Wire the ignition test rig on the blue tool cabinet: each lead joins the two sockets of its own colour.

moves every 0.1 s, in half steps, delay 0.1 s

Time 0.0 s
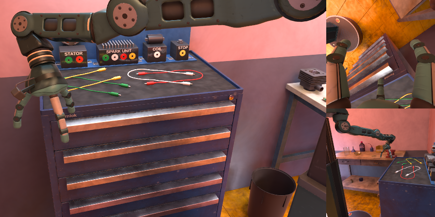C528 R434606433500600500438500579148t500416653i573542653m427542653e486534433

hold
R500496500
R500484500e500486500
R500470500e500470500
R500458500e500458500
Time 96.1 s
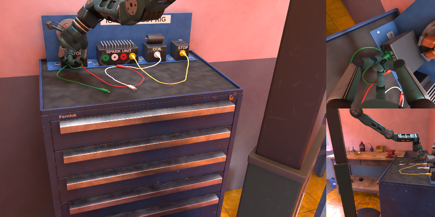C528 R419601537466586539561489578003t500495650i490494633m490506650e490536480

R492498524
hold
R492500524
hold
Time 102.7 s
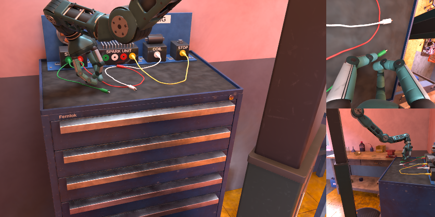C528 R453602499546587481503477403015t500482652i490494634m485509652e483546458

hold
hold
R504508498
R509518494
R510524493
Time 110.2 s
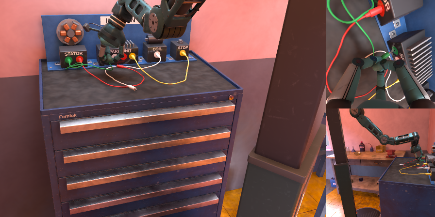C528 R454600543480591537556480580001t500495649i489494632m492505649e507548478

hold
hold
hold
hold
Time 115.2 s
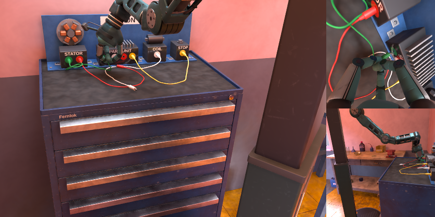C528 R453601545484592535563482576001t500495649i489494632m492505649e505545481

R497498510
R496496512
R495496514
R494498515
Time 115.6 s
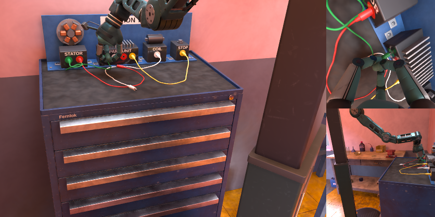C528 R453601547484592535563482576001t500495649i489494633m492505649e504542483

R493498520
R492498521
R492498521
R491498523
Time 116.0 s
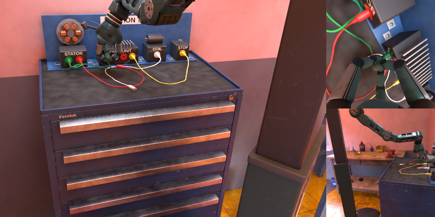C528 R452601548484593534563483576001t500495649i489494633m492505649e503539485

R491498526
R491498526
hold
hold
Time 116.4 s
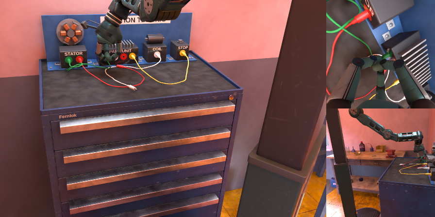C528 R452600549484593534562483576002t500495650i489494633m491505649e502537486

R493500520
R496500512
R497500508
R498502506
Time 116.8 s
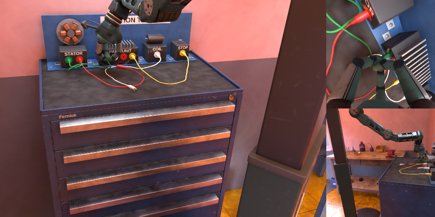C528 R452600549484593534563483576002t500495650i489494633m491505649e503540485

R498500506
R498500506502500501500
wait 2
Rt500489499m492504499
Rt500488500
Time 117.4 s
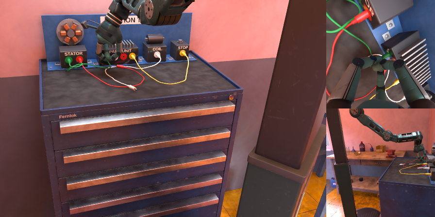C528 R452600549484592534563483576002t500495649i489494633m491505649e503540484

Rt500487501
Rt500492501m492505502
Rt500500501m497502503
Rt500504499m500500503
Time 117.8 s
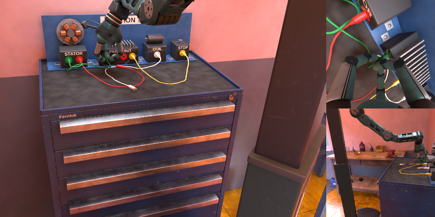C528 R452600550484592535563482576017t500481649i490494634m483510649e503540484

Rt500505499m502499503
hold
Rt500500501m502499501
Rt500498502
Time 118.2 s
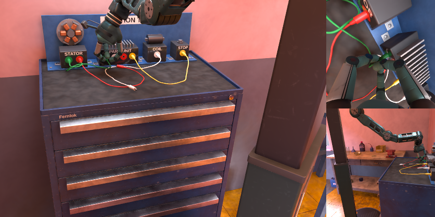C528 R452600549483592535563482576013t500486649i490494634m483510652e503540484

Rt500496503
hold
R501498498t500498502
R503482492
R506468485
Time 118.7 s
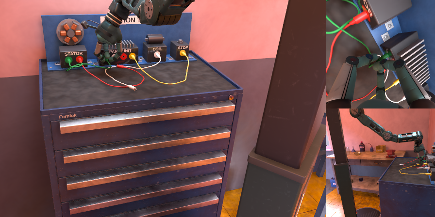C528 R452600549483592535563482576015t500482652i490494634m485509652e503541484

R510466470503494502500
R516474452506488505500
R524490428510482507500
R527502410514476508500
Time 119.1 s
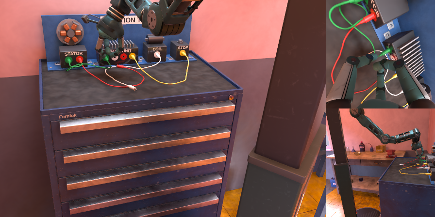C528 R454593541479590537558481579015t500482653i490494634m485509652e509552474

R530510403514472508500
R531516404514472508500
R532526409511472506500
R532536417506472502500
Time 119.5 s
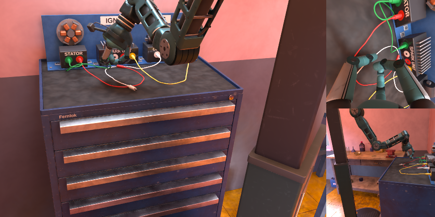C528 R461596520465584541543475587015t500482653i490494634m485509652e519564455

R525536436500476500500
R519530457497482498500
R510516480497490498500
hold
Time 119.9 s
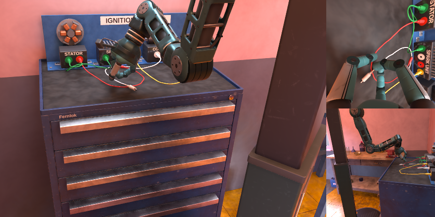C528 R466602507459584535528475593015t500482653i490494634m485509652e523567447

hold
R500500500
Rt500504500m505497500
hold
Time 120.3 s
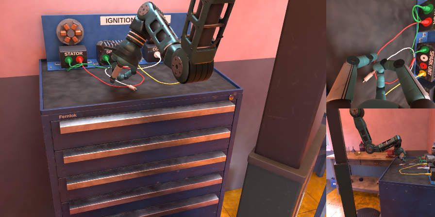C528 R466603507459585535528475593015t500482653i490494634m485509652e523567447

hold
hold
hold
hold
hold
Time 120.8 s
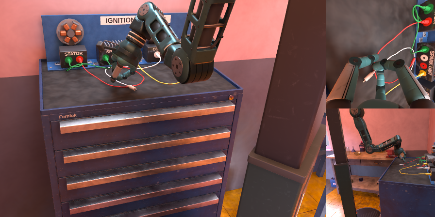C528 R466603507459585535528475593008t500486653i490494634m490506652e523567447

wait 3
R498508503498498499500
R495516506498496496500
R494520508498496496500
R495522506497496498500
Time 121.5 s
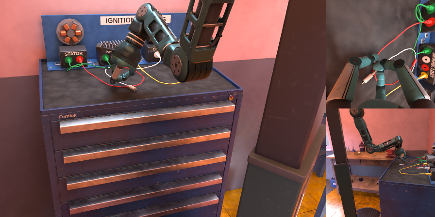C528 R465606508460586533525476594008t500486653i490494634m490506652e522567449

R498520503
R499516502500498497500
R500510500
R502508501500500500500
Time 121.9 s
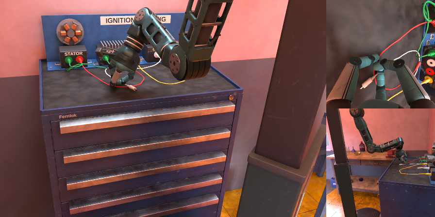C528 R464609509461586531523476594008t500487652i490494634m490506652e521566450

Rt500498500
Rt500497501
Rt500496501
Rt500496502m499501501
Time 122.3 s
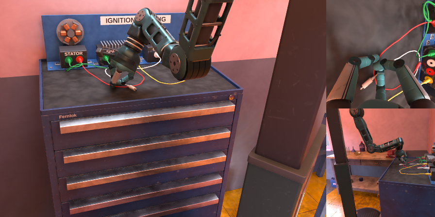C528 R464609509460586531523476594007t500487651i490494634m490506652e521566450

Rt500495502m509495495
Rt500511497m516491489
Rt500520491m516491489
Rm510494491
Rm509495492
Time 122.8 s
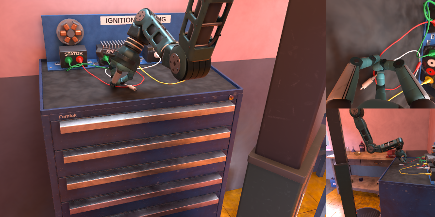C528 R465609509460586531523476594000t500492651i489494633m497502648e522566450

Rt500515492m509495492
Rm509495493
hold
hold
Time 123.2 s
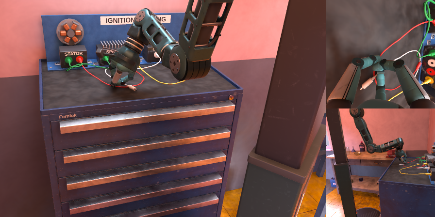C528 R465609509461586531523476594000t500493651i489494632m496502647e522566450

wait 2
R498502499508500493500
R497502498515500486500
R496504495516502485500
R495504496514502488500
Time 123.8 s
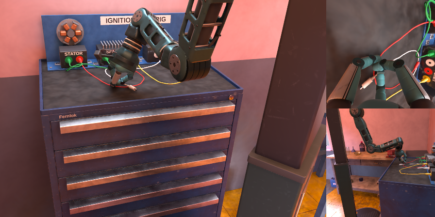C528 R464609509466586537522468592000t500493651i489494632m496502647e521567448

R486504495508504493500
R476504492502508497500
R461504489500514500500
R448504486500518500500
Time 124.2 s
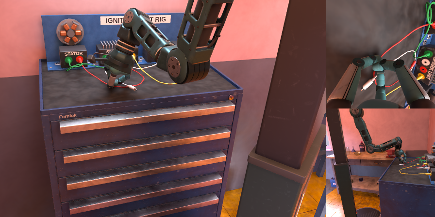C528 R461609508472586543525463589000t500494651i489494632m495503647e519567446

R444504486500520500500
R442502484500520500500
R445504484499520502500
R445504484499520502500
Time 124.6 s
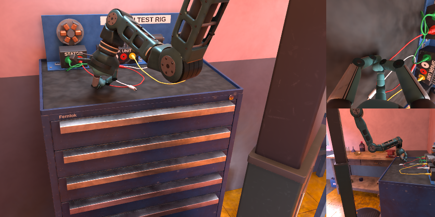C528 R449609505479585547538462585000t500494651i489494632m495503647e513566447

R445502484500520500500
R442502484500520500500
R442504484499520502500
R445504484499520502500
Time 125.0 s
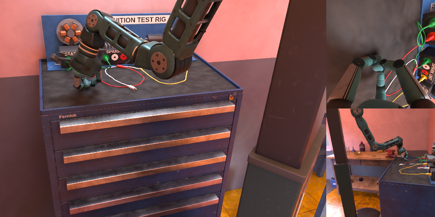C528 R438609502486585550550462578000t500494651i489494632m495503647e505563447

R446502485500520500500
R444502486500520500500
R444502486499520502500
R446502485499518502500
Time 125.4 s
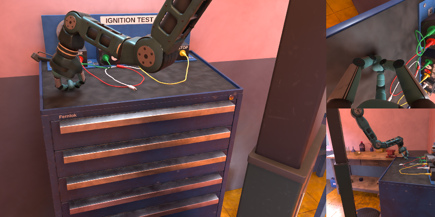C528 R426609499494585552562462569000t500494651i489494632m495503647e496558448

R457502488500514500500
R469502492500510500500
R484502495499506502500
hold
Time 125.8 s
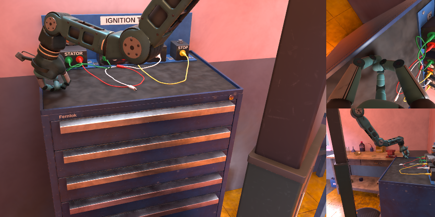C528 R418609497499585552568463562000t500494651i489494632m495503647e489555448

hold
R509482504492506507500t500495501i521512520m494504505
R520460510486516515500t500487502i526515520m489506505
R543444519477528525500t500489501
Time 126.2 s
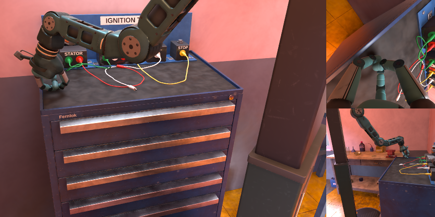C528 R419607497498587549572468561002t500491652i492495638m492505650e492556449

R571440525468536533500t500494500
R590456529464542535500t500499499
R599480531464544535500
R603500529464544535500t500500501
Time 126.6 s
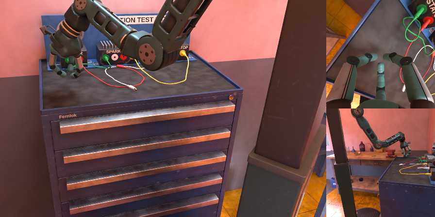C528 R434597502486595529591501542018t500482652i514508652m484509652e508563451

R605510526465544534500t500500501
R604518525467544531500m501500500
R599526521469542529500
R580526517475536524500
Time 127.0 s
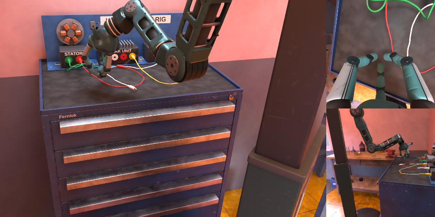C528 R456599507468594511595531506019t500482653i515509652m485509652e524568445

R556522512483526517500
R528512506490514507500
R507504500
R498502499501500498500
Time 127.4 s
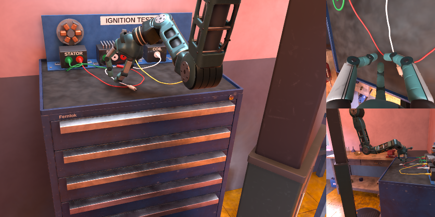C528 R467602509459591506590541486018t500482653i515509652m485509652e528569442

hold
hold
Rt500511499
Rt500525487
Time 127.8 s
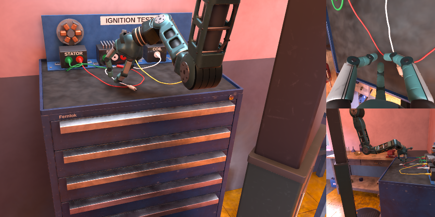C528 R466603508460591506590541487018t500483653i515509652m485509652e528569442

Rt500529480
Rt500527477
Rt500522475
Rt500517478
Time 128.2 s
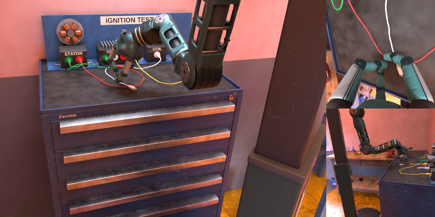C528 R466603508460591506590541487017t500516631i515509652m485509652e528569442

Rt500510481
Rt500504487
hold
hold
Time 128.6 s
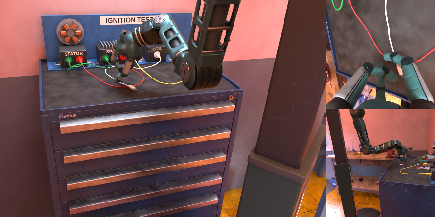C528 R466603508460591506590541487026t500529608i515509652m485509652e528569442

R497508500500502500500
R494518501500504500500
R494524501500504500500
R493524502500504500500
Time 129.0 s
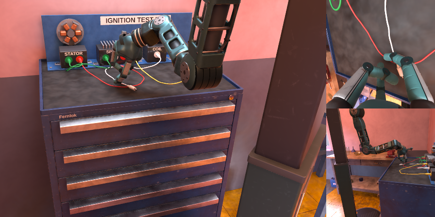C528 R466605509460591507590541485026t500530606i515509652m485509652e528569441

R494520501500504500500
R497516500
R500512500
R500512500i502501501m498501501
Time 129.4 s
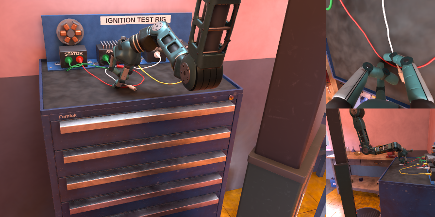C528 R465609509460591508590541483025t500529606i514508652m486508652e528569440

Ri503502501m497502501
Ri504503502m496503502
Ri506503503m494503503
Ri507504504m493504504
Ri493496500m507496500
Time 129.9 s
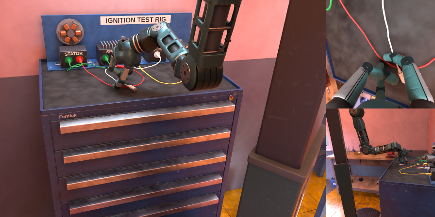C528 R465609509460591508590541483025t500530606i514508652m486508652e528569441

Ri485491491m515491491
hold
R497506500m510494493
Ri493496495
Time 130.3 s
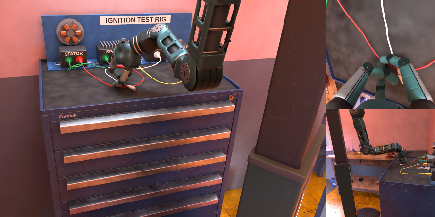C528 R465610509460591508590540483012t500530606i506503647m494503647e528569440

hold
Rt500500498
hold
Rt500499498
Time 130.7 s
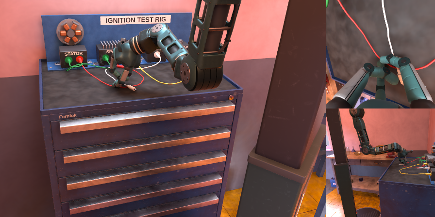C528 R465610509460591508590541483012t500530605i506503647m494503648e528569440

hold
hold
Rt500500501
hold
Rt500501502
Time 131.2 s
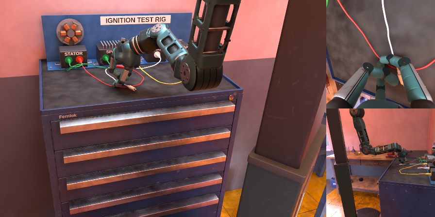C528 R465610509460591508590541483012t500529605i506503647m494503648e528569440

R500502500
R500504500
Rt500500498
Rt500499498
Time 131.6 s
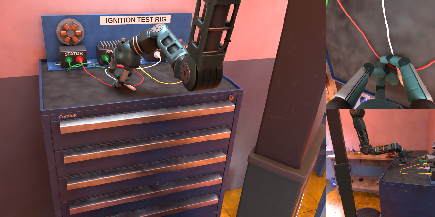C528 R465610509460591508590541483012t500530605i506503647m495503648e528569440

hold
hold
R491502498500502500500
R482502497t500500501
R470502493500504500500t500501501
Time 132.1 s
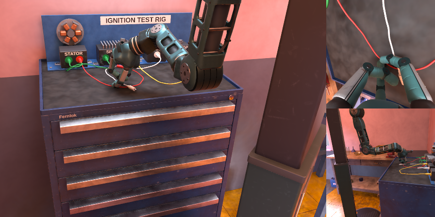C528 R463610509460591508590541482011t500529604i506503647m495503648e528569440

R462502491500504500500t500501502
R460502490500504500500
R460502490500506500500
R468502493t500499498
